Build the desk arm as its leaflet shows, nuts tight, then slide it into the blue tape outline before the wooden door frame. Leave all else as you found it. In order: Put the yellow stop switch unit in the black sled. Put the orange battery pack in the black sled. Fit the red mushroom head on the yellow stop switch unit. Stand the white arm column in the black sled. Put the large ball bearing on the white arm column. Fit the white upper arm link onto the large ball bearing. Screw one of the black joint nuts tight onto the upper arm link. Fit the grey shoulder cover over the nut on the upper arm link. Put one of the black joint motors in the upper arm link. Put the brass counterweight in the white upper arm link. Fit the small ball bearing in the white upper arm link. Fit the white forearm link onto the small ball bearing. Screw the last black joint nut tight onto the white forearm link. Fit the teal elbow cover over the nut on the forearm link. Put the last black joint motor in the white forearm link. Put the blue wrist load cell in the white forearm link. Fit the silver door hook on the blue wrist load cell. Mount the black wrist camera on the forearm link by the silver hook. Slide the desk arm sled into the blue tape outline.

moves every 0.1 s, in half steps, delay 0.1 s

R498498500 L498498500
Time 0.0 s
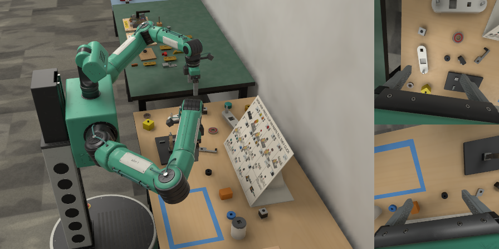C537 R505792594500600499478501598110e487752505 L507779697500600500521500402110e449737769

R491498511500498500500
R483498528500494500500
R471496548500490500500
R461494565500486500488
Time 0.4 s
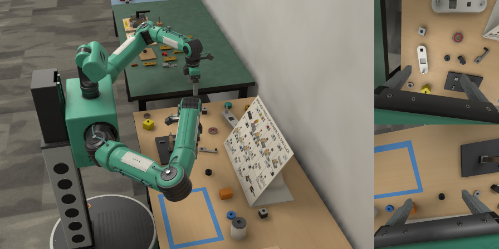C537 R502792600500600499474500596110e491750510 L507779697500600500521500402110e449737769

R454494578500482500500e546474569
R449496586500480500485e550474583
R446498589500480500500e549476591
R446498591502480500486e544476602
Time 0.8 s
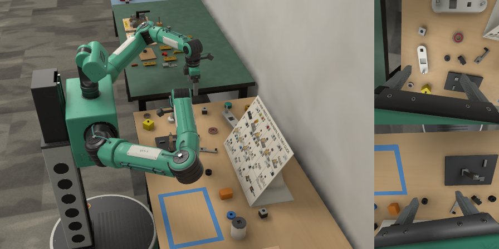C537 R493792616500600499462501592083e499746522 L507779697500600500521500402110e449737769

R448500590502480500500e540480600
R446504591502480500500e534484609
R446508589502480500500e528490609
R448512588500480500500e524494608
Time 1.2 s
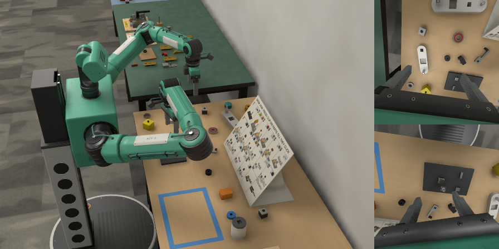C537 R481792636501600499448501585069e508741545 L507779697500600500521500402110e449737769

R448516588500480502500e517498611
R447520586502480502500
R449526584502480500500
R449532584502482500500
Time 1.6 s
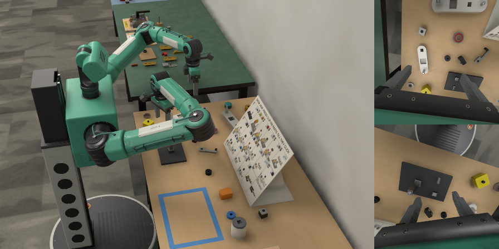C537 R469798658500600499434501575069e512740577 L507779697500600500521500402110e449737769

R451536582502482500500
R453542580502482500500e489518598
R454546576502482500500
R456550573502482500500
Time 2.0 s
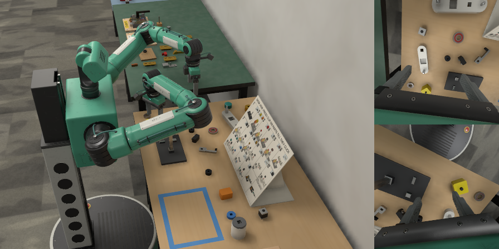C537 R458807677500600499424500565069e509744600 L507779697500600500521500402110e449737769

R463548563502486500500
R471538548502490500500
R480528533502492500500
R486520522502494500500
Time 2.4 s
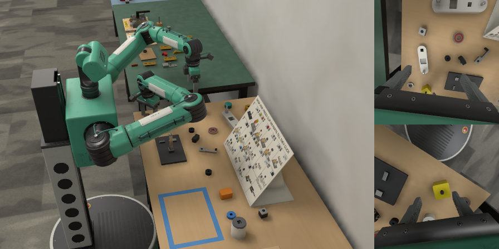C537 R451816688500600500418500558069e505750614 L507779697500600500521500402110e449737769

R493510511
hold
R498500498500500500500
hold
R500498498
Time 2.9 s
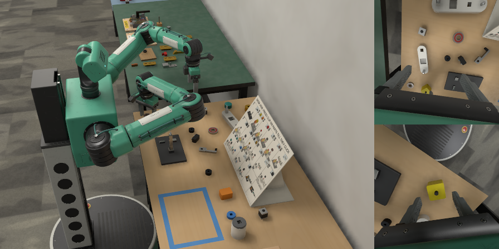C537 R450818690500600500418500557069e505751616 L507779697500600500521500402110e449737769

hold
hold
R500496496
hold
hold
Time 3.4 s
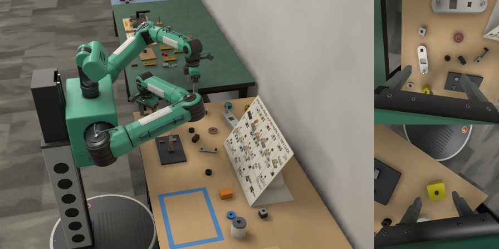C537 R451817690500600500418500557069e505751616 L507779697500600500521500402110e449737769

R498500496
R496512496500498500500
R496524496
R496534496500498500500
R498538498
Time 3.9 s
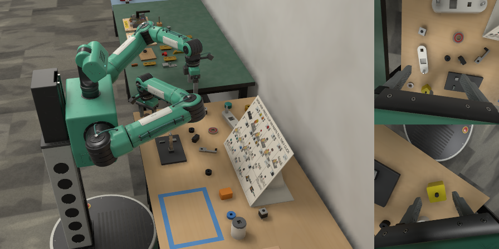C537 R450821690500600500417500556069e505753617 L507779697500600500521500402110e449737769

R498532498
R498522498
R498514498
R500508498
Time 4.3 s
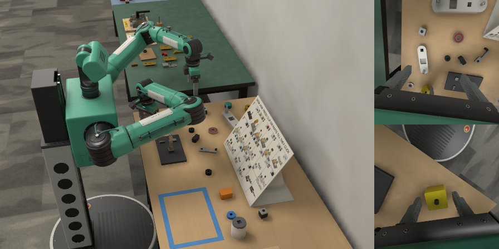C537 R450827690500600500417500556069e505756617 L507779697500600500521500402110e449737769

hold
hold
R498498498500500498460
R498498498500500498460
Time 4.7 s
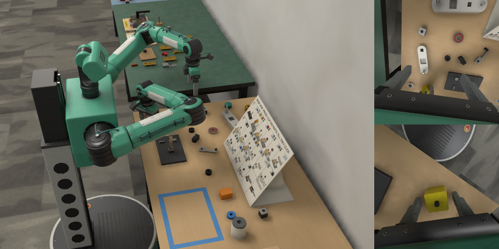C537 R450829690500600500417500556069e505757617 L507779697500600500521500402110e449737769

R498498498500500500460
R500498496502500500460
R500498496502500500490
R498498498500500500490
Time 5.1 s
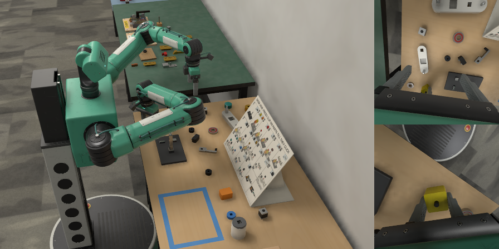C537 R450829690500600500417500556043e505756617 L507779697500600500521500402110e449737769

R498498498500500500490
hold
hold
hold
hold
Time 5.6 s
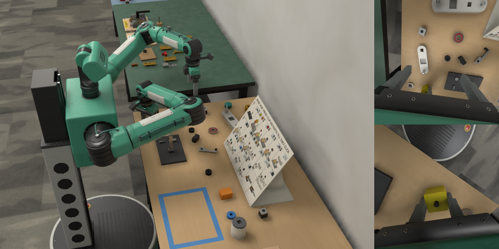C537 R450829689500600500417500555043e505756617 L507779697500600500521500402110e449737769

hold
hold
R498500498
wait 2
R500482496500502500500
R505464491500506500500
R520458478500514500500
R536460464500522500500
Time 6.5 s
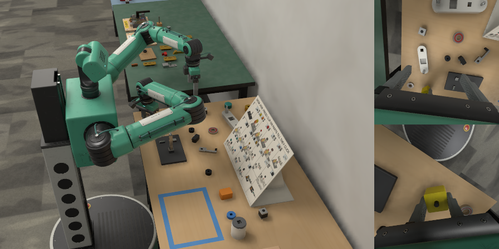C537 R452823687501600500420501560043e506753614 L507779697500600500521500402110e449737769

R545468457500530500500
R549478452500532500500e521482433
R549486450500532500500e520486429
R549492450500532500500e517494434
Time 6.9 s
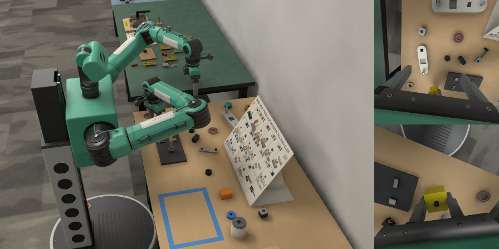C537 R463818677500600500436500577043e511749599 L507779697500600500521500402110e449737769

R551494450500534500500e514496432
R551496452500534500500e512496432
R551498450500532500500
R549500450498532500500
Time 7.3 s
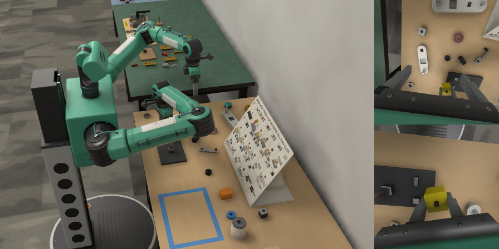C537 R474817667500600500458500591043e513748584 L507779697500600500521500402110e449737769

R543502457498530500500
R536502464500524500500
R527502471500518498500
R518500480500512498500
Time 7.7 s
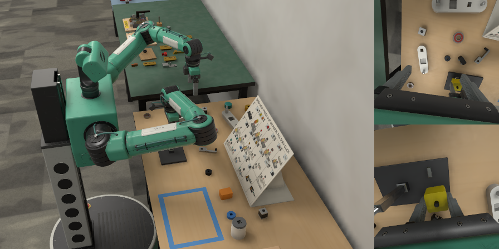C537 R483818659500600500476500597043e514749573 L507779697500600500521500402110e449737769

R507500489500506500500
R502500496
hold
hold
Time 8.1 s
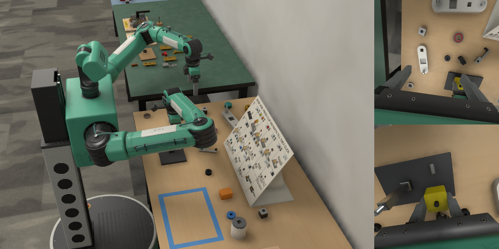C537 R484818658500600500479500598043e514749571 L507779697500600500521500402110e449737769

R498508500
R496516500500498500500
R498518500
R498514500
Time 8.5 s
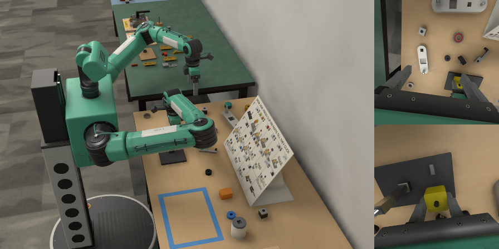C537 R484821658500600500478500598043e514750572 L507779697500600500521500402110e449737769

R498516498
R498516498
R500510498
hold
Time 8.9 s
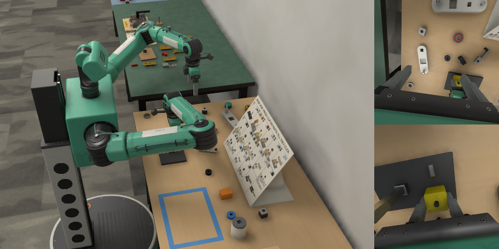C537 R484824658500600500478500598043e515752573 L507779697500600500521500402110e449737769

hold
R498498498
R498500498
R498506498
R498514498
R498518498
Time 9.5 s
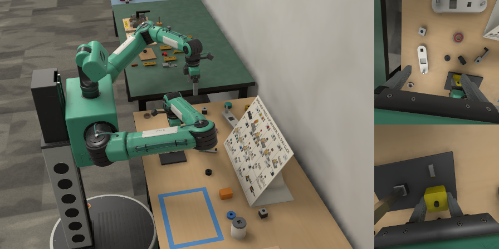C537 R484825658500600500478500598043e515753573 L507778697500600500521500402110e449737769

R500522498
R500522498
hold
hold
R498516498e499502506
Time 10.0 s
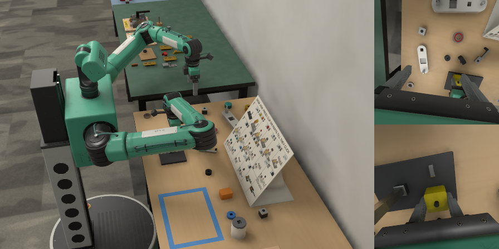C537 R484825658500600500478500598043e515753573 L507779697500600500521500402110e449737769

R498508498e498496502
R498500498e500500498
R498494498e500502500
hold
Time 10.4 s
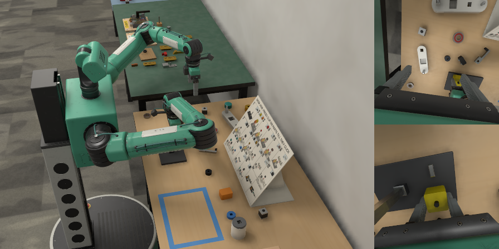C537 R484825658500600500478500598043e515752573 L507779697500600500521500402110e449737769

hold
hold
R498498498
R498500498500500500511
hold
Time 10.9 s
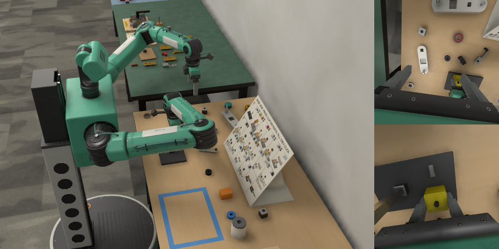C537 R484825658500600500478500598043e515752573 L507779697500600500521500402110e449737769

hold
hold
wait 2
R498478500
R500456498
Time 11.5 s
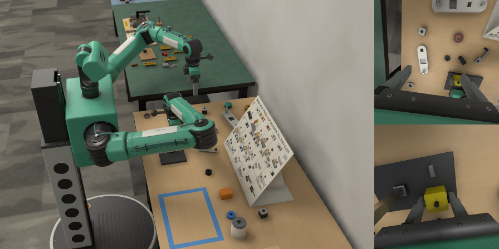C537 R484825658500600499478501598054e515752573 L507779697500600500521500402110e449737769

R505438487
R513430472
R530444446500498500500
R548464424500498500503
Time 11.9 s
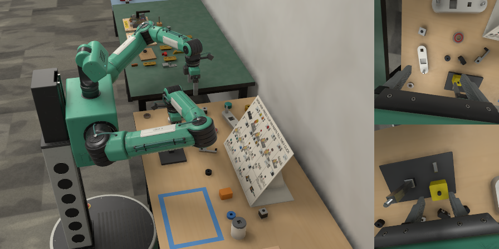C537 R485813655500600500478501598054e513746568 L507779697500600500521500402110e449737769

R554484411500498502500e482502397
R554496409500498500504
R556502407
R554508409498498500500
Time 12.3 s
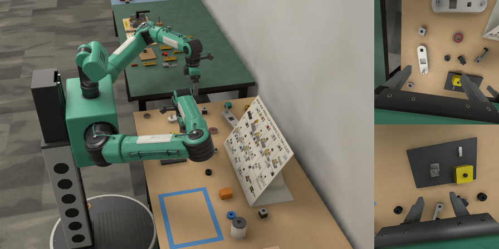C537 R498808635500600500476500597058e508747540 L507779697500600500521500402110e449737769

R554512411
R554514409500498500500e462522416
R552516412500498500503e461522422
R554518409498498498500e460520428
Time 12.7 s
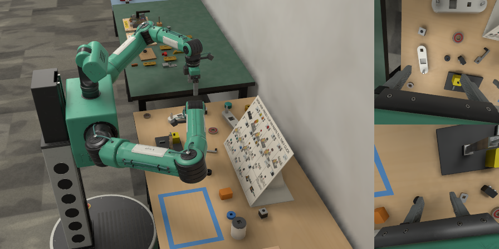C537 R511811615499600500475499597061e499753520 L507779697500600500521500402110e449737769

R554520411498498498500
R553518414
R552520412500498500500
R554520411
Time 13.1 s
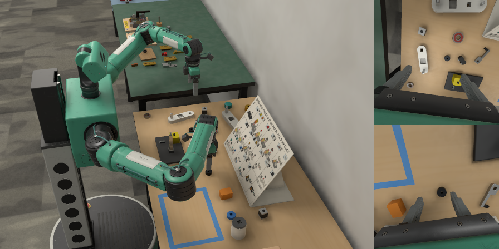C537 R523816595499600500473500596061e490758507 L507779697500600500521500402110e449737769

R552520412500498498500
R551518418e468510467
R542514431
R532508448498498500500
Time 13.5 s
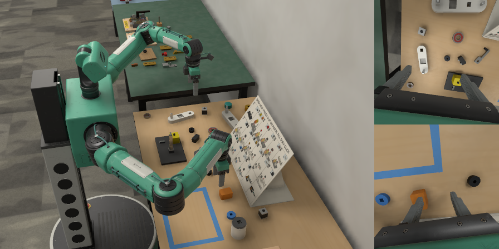C537 R535821576500600501472499596061e482761499 L507779697500600500521500402110e449737769

R522506463
R513504476
R505500487
hold
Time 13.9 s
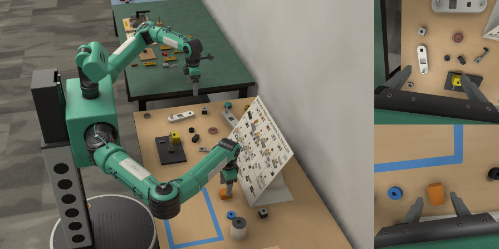C537 R539822569499600500471500596061e481762497 L507779697500600500521500402110e449737769

hold
R498498502
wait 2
R498498502
R498498504
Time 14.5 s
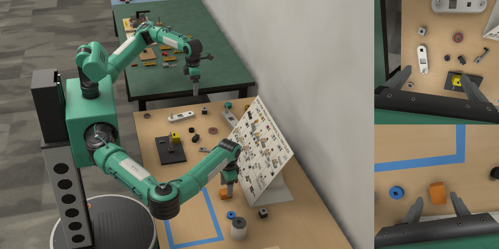C537 R539822569499600500471500596061e481762497 L507779697500600500521500402110e449737769

hold
hold
hold
R496514502500500498500
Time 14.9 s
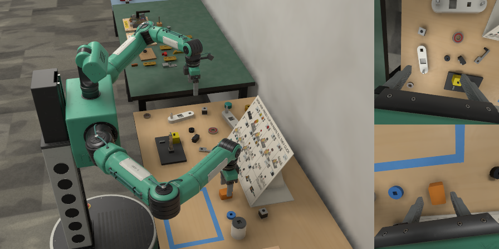C537 R539822569499600500471500596061e481762497 L507779697500600500521500402110e449737769

R496528504
R498528504
R498520502
R498514500
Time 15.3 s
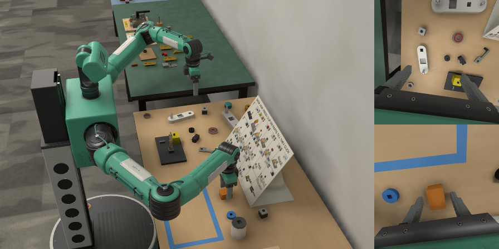C537 R539828570500600500471500596061e481764498 L507779697500600500521500402110e449737769

R498508500
hold
hold
R498498500502500500460
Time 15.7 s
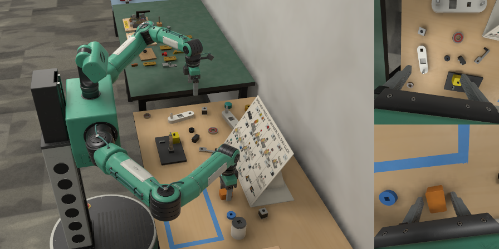C537 R539830570500600500471500596061e482764498 L507779697500600500521500402110e449737769

R498498500502500500460
R498498500500500500460
R498498502500500500464
hold
hold
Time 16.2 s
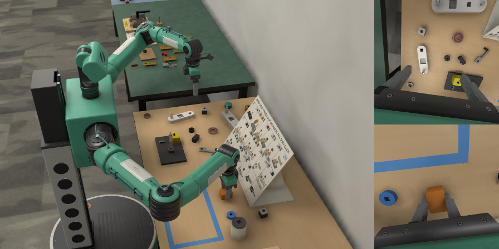C537 R539830570500600501471499596035e481765497 L507779697500600500521500402110e449737769

R491480509
R482460518
R470444536e507476507
R457436551498502500500
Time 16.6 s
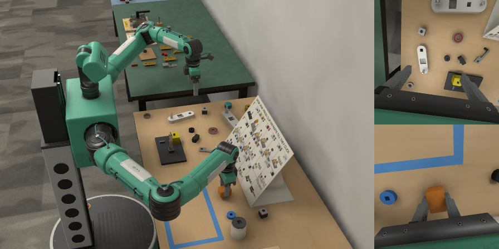C537 R537824572500600501471499596035e482762498 L507779697500600500521500402110e449737769

R448432560
R443432569500502500500
R442434571
R440436571e528462537
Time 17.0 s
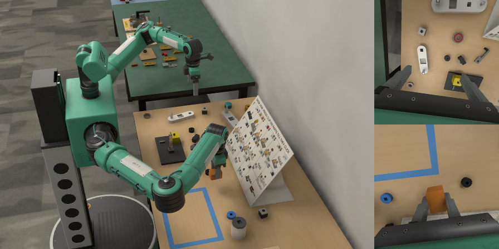C537 R526810586501600500473500596035e486756503 L507779697500600500521500402110e449737769

R438438573502502502500e529458543
R438440575
R436442578500502500500
R434446578500502500500
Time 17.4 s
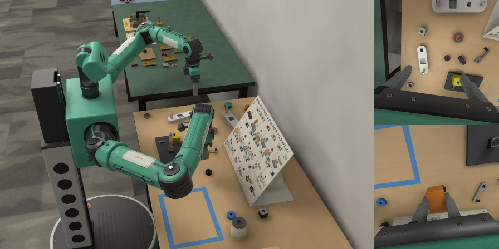C537 R513797602500600500474500597035e493746514 L507779697500600500521500402110e449737769

R432452578e532454567
R433456580500502502500e530450573
R431462584e529454581
R429470585502502500500e526458586
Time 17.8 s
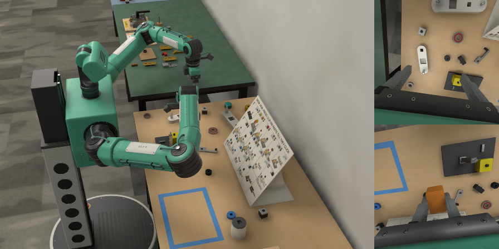C537 R498787620500600499475501597035e500736530 L507779697500600500521500402110e449737769

R427482585502502500500e524462592
R427494585502502502500e521466598
R431514582e519478600
R434534578500502502500e519490600
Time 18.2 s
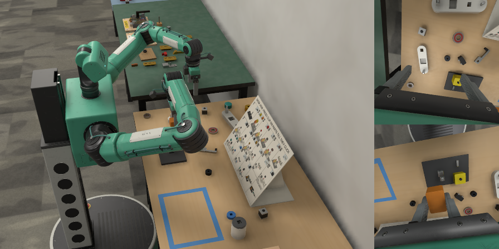C537 R485784636501600500477500597035e503729546 L507779697500600500521500402110e449737769

R443560567e521508594
R454580554502502500500e519524582
R466596538e522538566
R479600525e522546550
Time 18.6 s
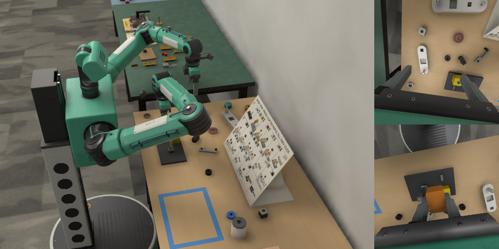C537 R472797651500600499478501598035e507729567 L507779697500600500521500402110e449737769

R489588511e518546532
R494572505e514540521
R498550500
R498532498
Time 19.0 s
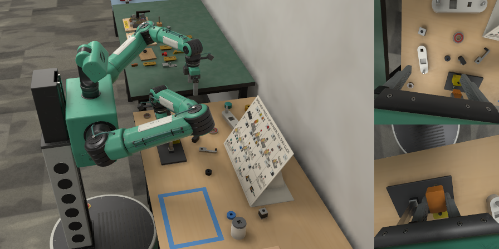C537 R469816655500600500478500598035e511738576 L507779697500600500521500402110e449737769

R498514498
R498504498
hold
hold
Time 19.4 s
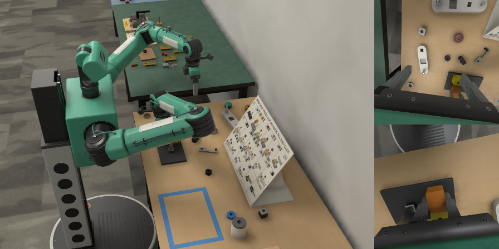C537 R469821655500600500478500598035e512740577 L507779697500600500521500402110e449737769

hold
hold
R500498498
R500498496
R500498496
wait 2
R500502498
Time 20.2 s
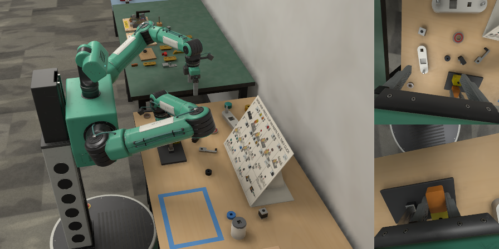C537 R469821655500600500478500598035e512740577 L507779697500600500521500402110e449737769

R500508498
R498512498
R498514498
R498516496
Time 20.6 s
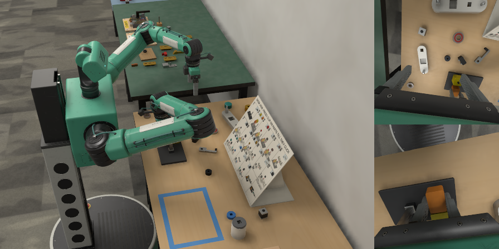C537 R469823655500600500478500598035e512742577 L507779697500600500521500402110e449737769

R498516498
R500510498
R500506498
hold
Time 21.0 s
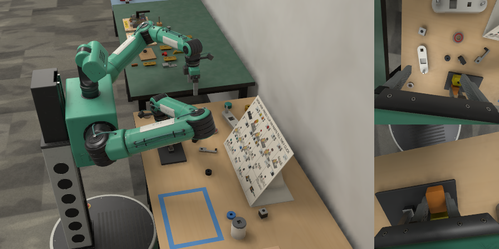C537 R469825655500600500478500598035e513743577 L507779697500600500521500402110e449737769

hold
R500514498
R500520498
R500524498
R500520498
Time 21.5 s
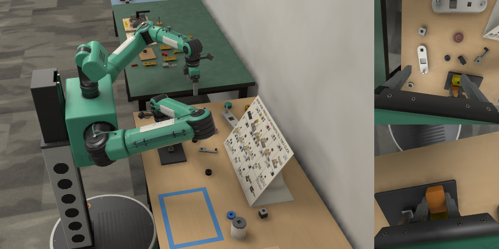C537 R469826655500600500478499598035e513744578 L507779697500600500521500402110e449737769

R500522498
hold
hold
R500514498
R498508498
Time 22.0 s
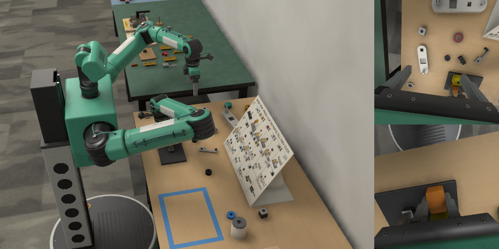C537 R469826655500600500478500598035e513744578 L507779697500600500521500402110e449737769

R498500498
R498496498
R498494498
hold
hold
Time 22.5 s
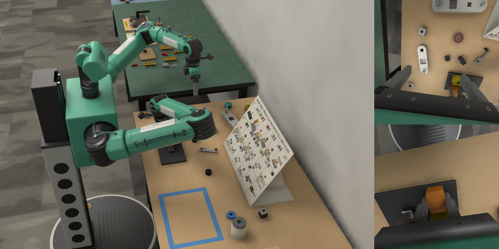C537 R469826655500600500478500598035e513744578 L507779697500600500521500402110e449737769

R498498498
R498502498500500500511
hold
hold
R500498498
